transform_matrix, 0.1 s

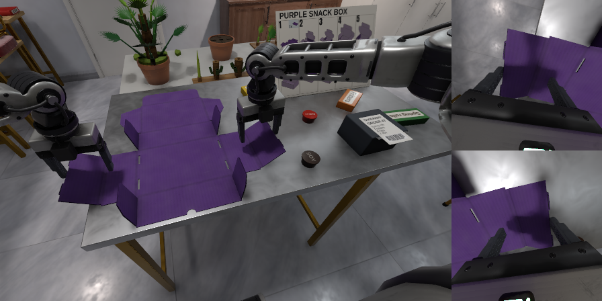R 504 -238 53, 0 -8 -100, -2 -100 8, 92. L 509 219 49, 0 8 -100, 0 -100 -8, 92. Base. Camera 115 -23 441, 66 -20 -73, -28 -96 0
right matrix: 1.000 -0.019 0.002 0.504 -0.019 -0.996 -0.083 -0.238 0.004 0.083 -0.997 0.053; gripper: 0.092
left matrix: 1.000 -0.005 0.000 0.509 -0.005 -0.996 0.084 0.219 -0.001 -0.084 -0.996 0.049; gripper: 0.092
base: 0.000 0.000 0.000

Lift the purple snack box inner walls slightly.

right matrix: 1.000 -0.011 0.003 0.504 -0.011 -0.997 0.073 -0.248 0.002 -0.073 -0.997 0.036; gripper: 0.090
left matrix: 1.000 -0.014 0.000 0.509 -0.014 -0.998 -0.069 0.229 0.001 0.069 -0.998 0.032; gripper: 0.090
